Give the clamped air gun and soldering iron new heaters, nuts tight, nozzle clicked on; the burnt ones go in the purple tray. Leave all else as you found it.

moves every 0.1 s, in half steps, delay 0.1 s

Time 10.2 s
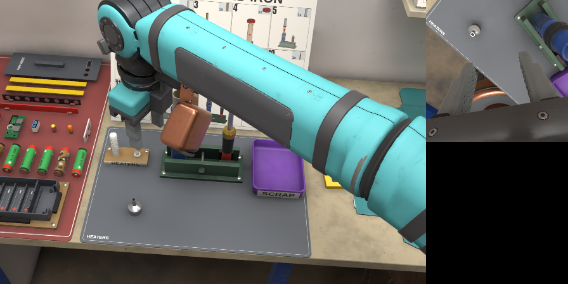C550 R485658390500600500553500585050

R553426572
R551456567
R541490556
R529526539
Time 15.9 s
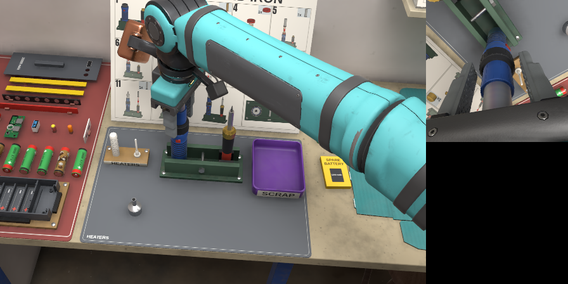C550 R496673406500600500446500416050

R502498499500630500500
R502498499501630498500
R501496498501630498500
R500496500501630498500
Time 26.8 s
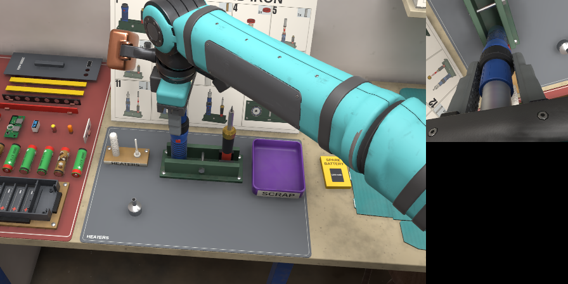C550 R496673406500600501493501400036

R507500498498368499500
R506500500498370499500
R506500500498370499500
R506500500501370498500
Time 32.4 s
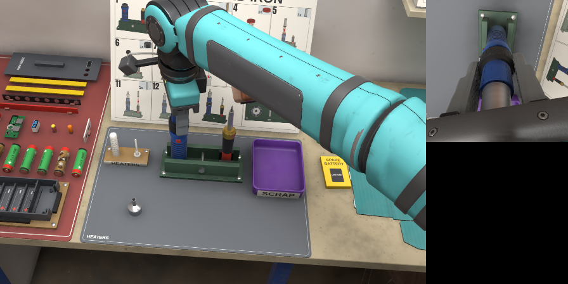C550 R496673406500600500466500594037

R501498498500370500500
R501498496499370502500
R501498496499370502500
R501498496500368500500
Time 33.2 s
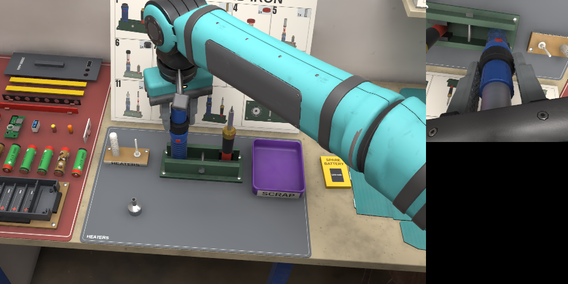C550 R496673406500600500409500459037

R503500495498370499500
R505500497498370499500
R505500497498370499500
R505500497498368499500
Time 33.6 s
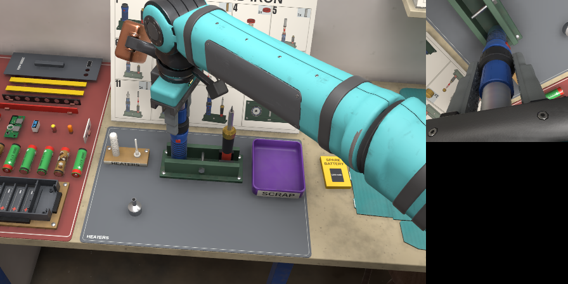C550 R496673406500600500468500405037

R505500497498368499500
R505500497498368499500
R505500497498370499500
R504500499498370499500
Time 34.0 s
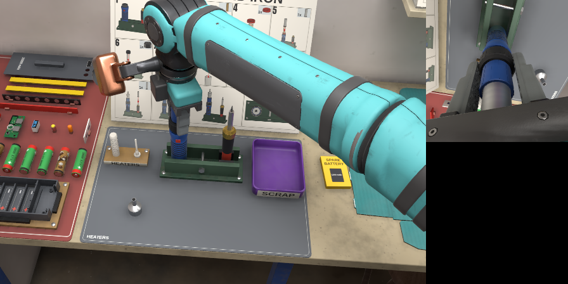C550 R496673406500600500548500412037

R504500499500370500500
R504500499500372500500
R504500499500384500500
R504500501501404498500
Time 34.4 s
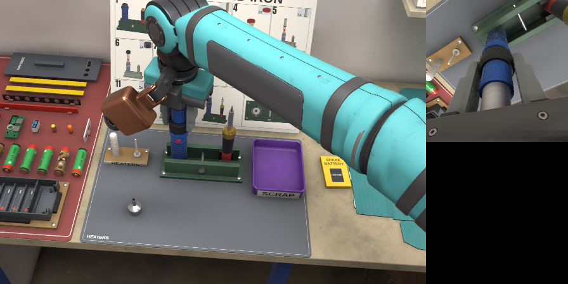C550 R496672406499600500597501475037

R504496501501438498500
R502492501
hold
hold
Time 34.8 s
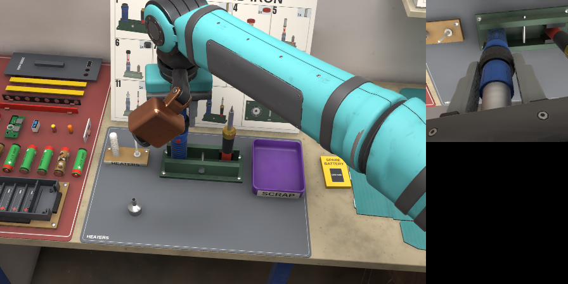C550 R496672406500600500599500510037

hold
hold
R502498499500500500514
hold
hold
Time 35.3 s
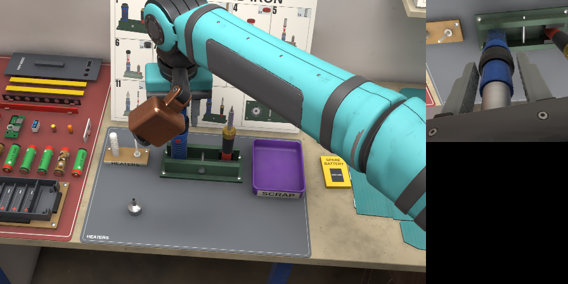C550 R496672406500600500599500510051

hold
R500492500500504500500
R500482500500510500500
R502468499500520500500
R502456499500532500500
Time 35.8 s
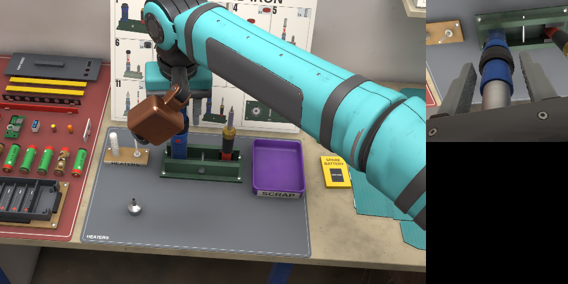C550 R496671406500600500600500508051

R502446499500540500490
R501442498500542500500
R501446498500538500500
R501456498500530500500
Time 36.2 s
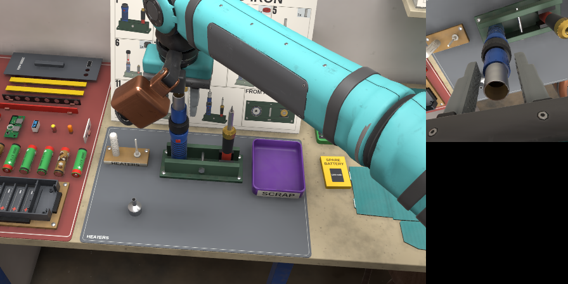C550 R496662406501600500599499485041

R502472499500520500500
R502486499
hold
hold
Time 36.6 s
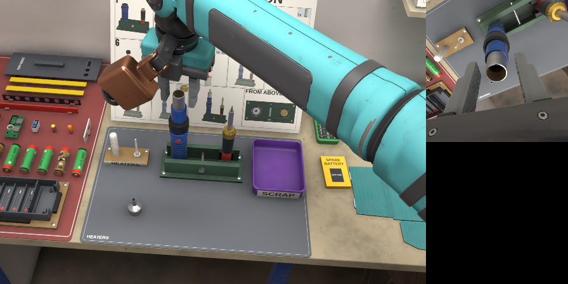C550 R496657406501600500596499471041

hold
R501498498502500501472
hold
hold
hold
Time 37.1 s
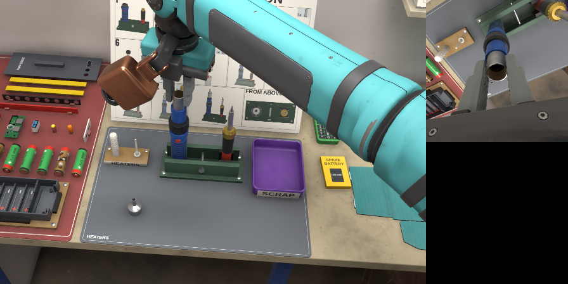C550 R496657406500600501596500471021

R502490501
R500478500
R501456498
R501434498
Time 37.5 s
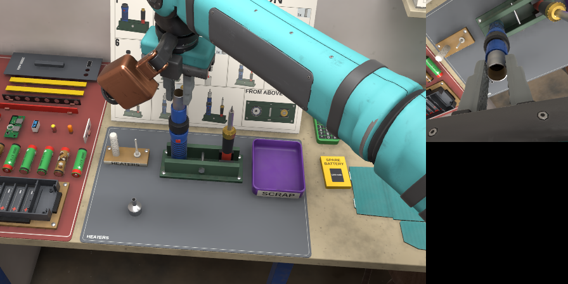C550 R496655406500600501596500471021

R502418499
R502412499
R501412498
R499416496500502500500
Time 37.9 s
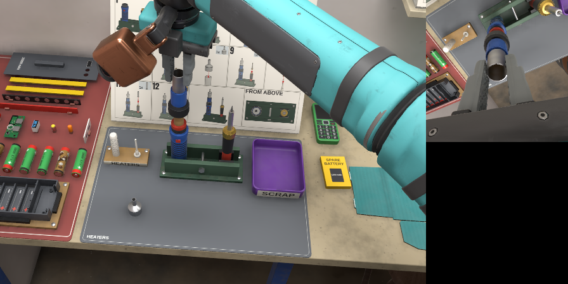C550 R496643406500600501596500471021

R499434487500504500500
R498460475500506500500
R496498460500506500500
R492536444500510500500
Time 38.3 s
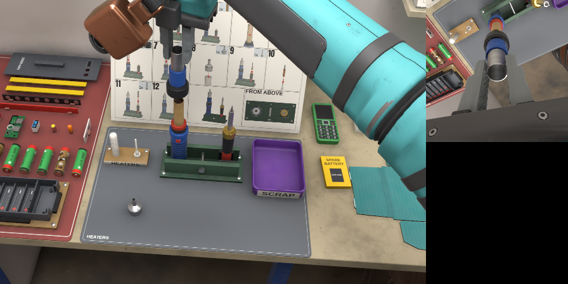C550 R496631404500600501595500469021

R490568435500512500500
R489588431499516502500
R491600433499516502500
R492606438499518502500
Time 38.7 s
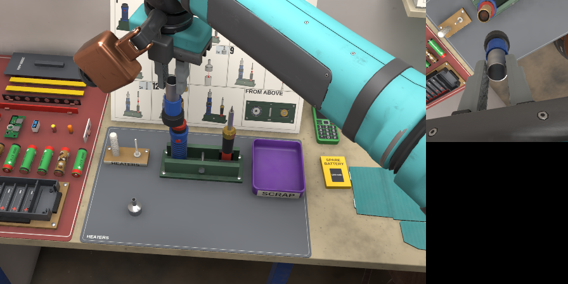C550 R494641394501600501592500462021

R492610444500518500500
R493610448500518500500
R495612455499516502500
R496614462499514502500
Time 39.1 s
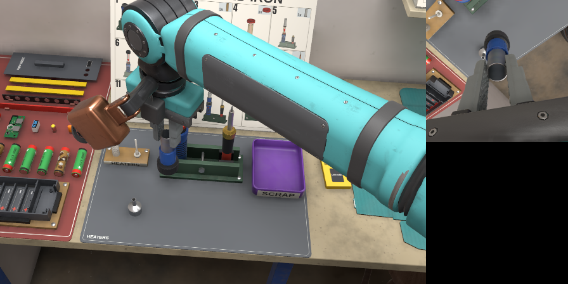C550 R492661383501600501588500452021

R497606470499512502500
R500590484500510500500
R502568492
R502550499
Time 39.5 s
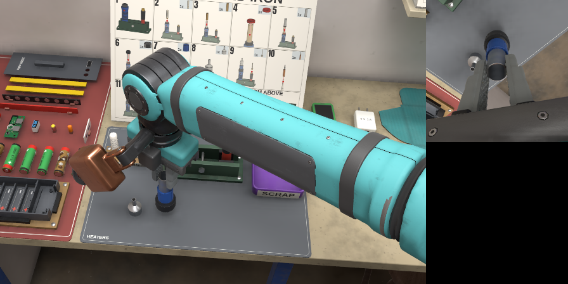C550 R491681378500600500583500445021

R502536499
R502526499
R502518499
hold
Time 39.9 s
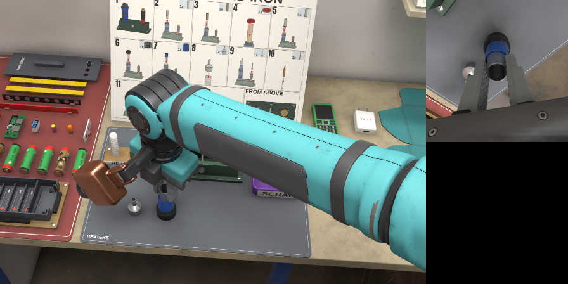C550 R491689378500600500583500444021

hold
hold
R500498500500500500519
hold
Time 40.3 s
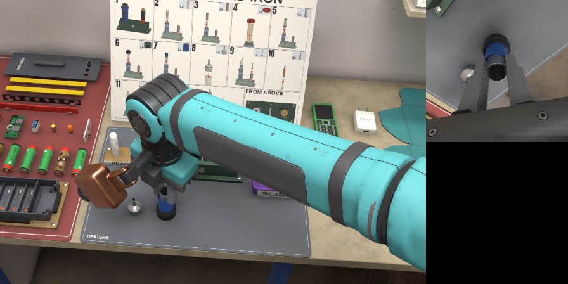C550 R491691378500600500583500444021

hold
hold
R502490499
R502480499
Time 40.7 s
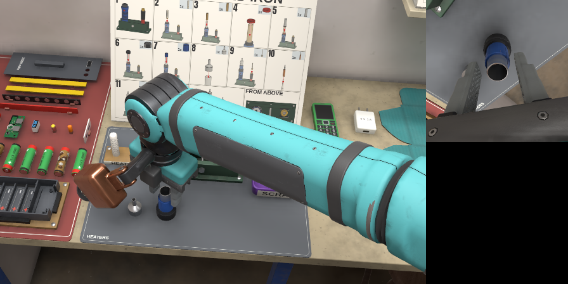C550 R491691378500600500583500444040

R504460507500504500500
R505438520500508500500
R507418535500512500500
R509404546500516500500
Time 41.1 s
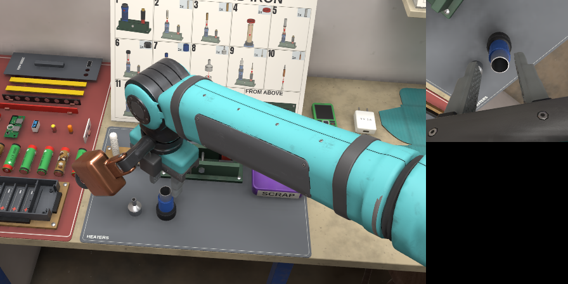C550 R492683380500600500581500441040

R510398554500520500496
R513398561500522500500
R513400568500522500500
R515404570500520500500
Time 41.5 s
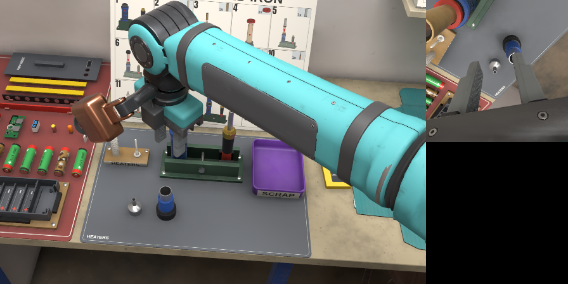C550 R493665390500600500573500432036

R513420568502518501500
R513442561502514501500
R510474550500512500500
R507506537500508500500
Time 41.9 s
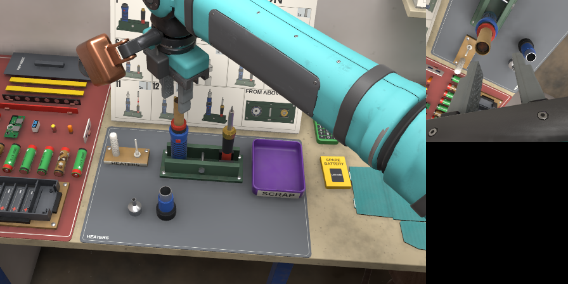C550 R496652402500600500565500424036

R505536522500506500500
R504554507
R504558501
R502548499
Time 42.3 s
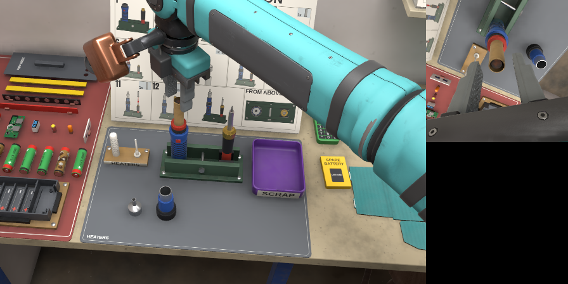C550 R496659406500600500563500422036

R502532499
hold
hold
hold
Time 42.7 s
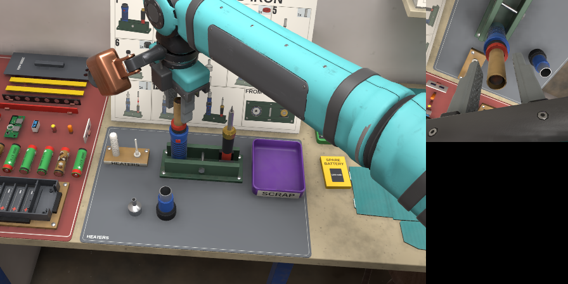C550 R496665406500600500563500422036

R501496498500500500477
hold
hold
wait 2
R502486501
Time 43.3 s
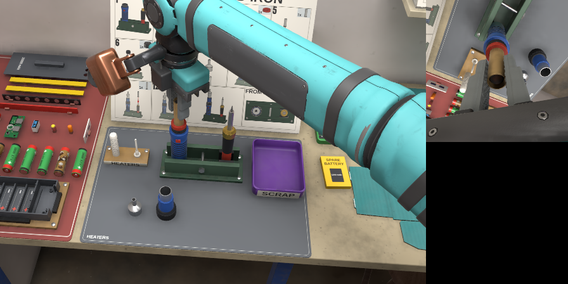C550 R496665406500600500563500422018

R500470500
R501446498
R501428498
R502416499
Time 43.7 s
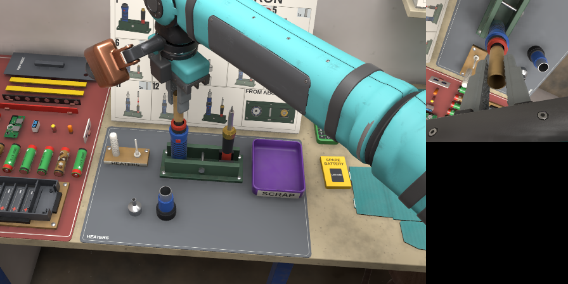C550 R496659406500600500563500422018

R502416499
R503424497501502498500
R502438492
R508468477500504500500
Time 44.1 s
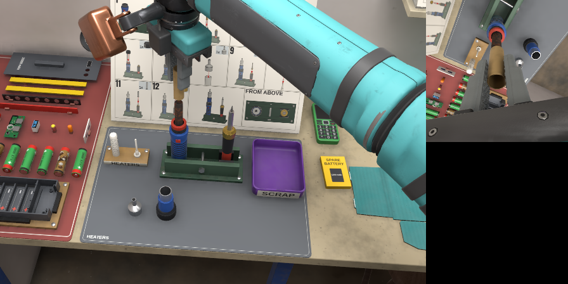C550 R496644406500600500562500422018

R513500458500506500500
R521536435500510500500
R525560422500514500500
R525580420500516500500
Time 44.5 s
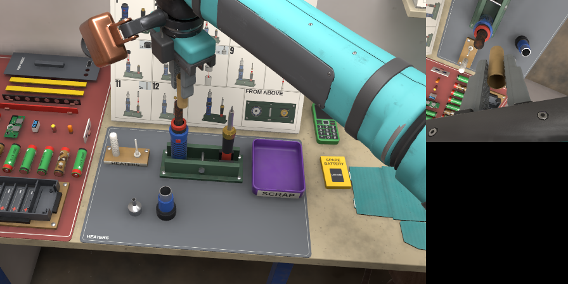C550 R499646398501600500559500419018

R524590424500518500500
R522598433500520500500
R520602439499520502500
R518608449499518502500
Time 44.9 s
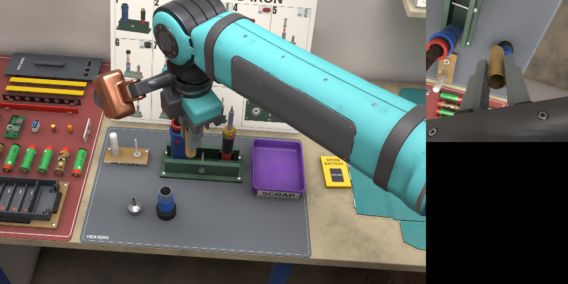C550 R503663385501600500549500413018

R516610457500518500500
R510608471500516500500
R507600481500512500500
R504584491502508501500
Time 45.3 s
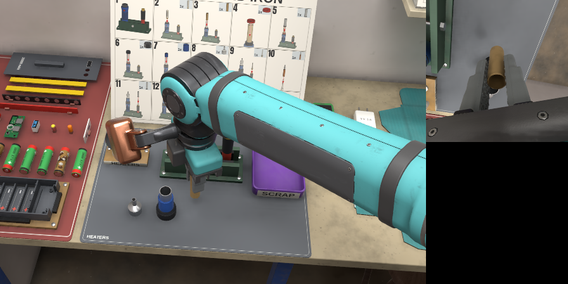C550 R505683378501600500539500408018

R503568495
R501548498
R501530498
R500514500
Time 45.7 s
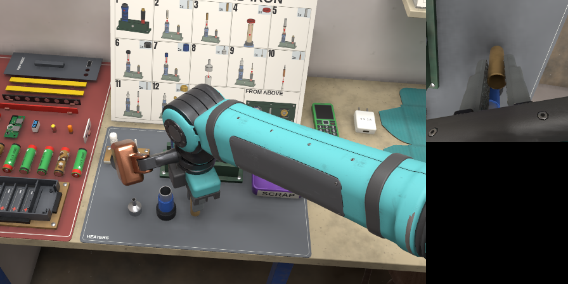C550 R505696377501600501536500407018

R502502499499500502500
hold
hold
hold
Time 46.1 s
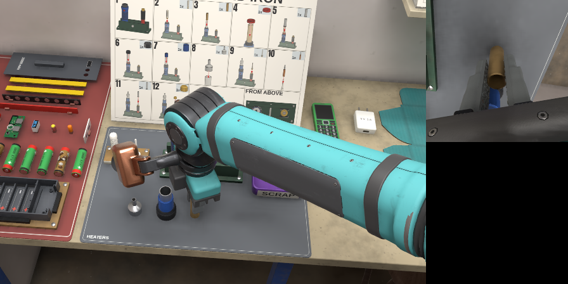C550 R505697377500600500536500407018

R501498498500500500518
hold
hold
R502498501
R502496501
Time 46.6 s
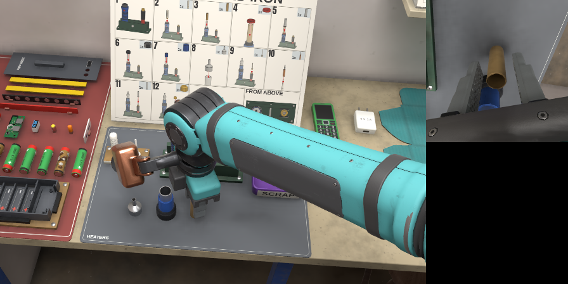C550 R505697377500600500536500407036

R502484501501500498500
R502466501501502496500
R501434502503506488500
R502408507507510483500
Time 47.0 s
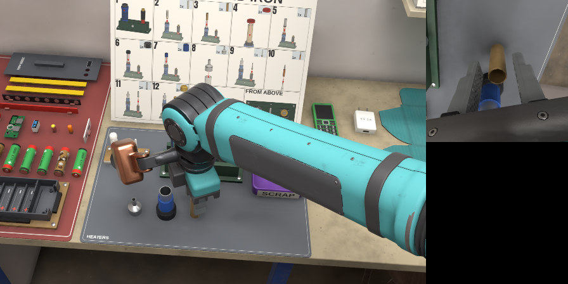C550 R505693377502600501536500407036

R502386517509514475500
R499376527510516470496
R494374540509518465500
R488380553509520465500
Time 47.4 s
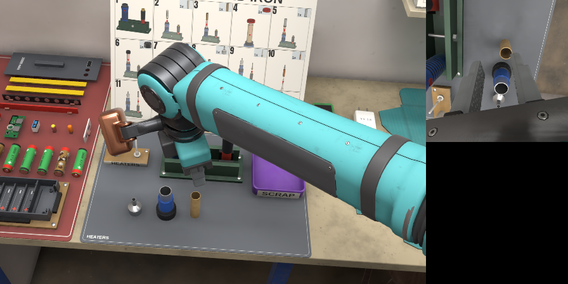C550 R505673381517598505527500404032

R484390570507520465500
R479404581507520465500
R475432588505518466500
R473462588504516470500
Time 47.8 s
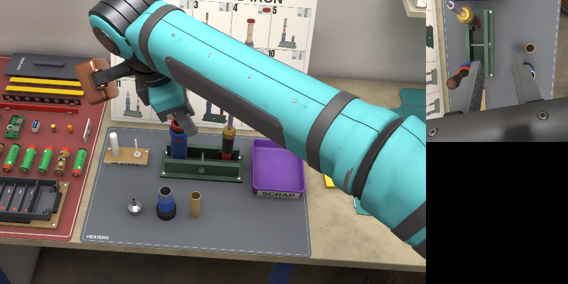C550 R501654393538592506515500401032

R479500573502512476500
R487528550503508482500
R495552526501504488500
R499562510
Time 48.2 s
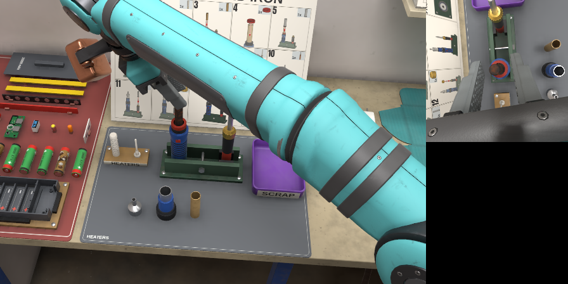C550 R497655405551586504508500400032

R501560502501500498500
R502548499
R502526499
hold
